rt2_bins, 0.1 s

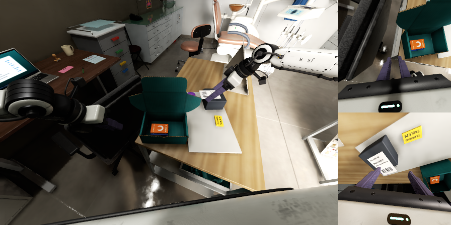R 585 -298 934, 30 34 -89, -74 67 1, 101. L 425 177 939, 31 -25 -92, -18 -96 20, 26. Base. Head -7 50. Camera 147 -10 1332, 64 -8 -76, -12 -99 0

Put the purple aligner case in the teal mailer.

0 149 138 128 128 129 128 54 128 128 128 128 128 128 204 128 128 128 128 128
